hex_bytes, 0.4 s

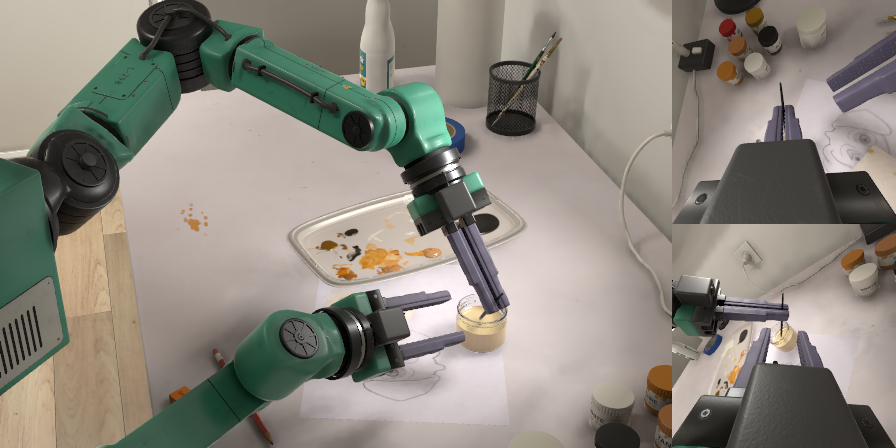R 108 686 904, 73 30 62, 30 67 -68, 34. L 167 694 947, 41 74 -53, -90 24 -36, 2. Camera 791, -1 53 85, 100 1 0

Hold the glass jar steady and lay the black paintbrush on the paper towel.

8008008008008008009227B78B97F7833869A3CFFF
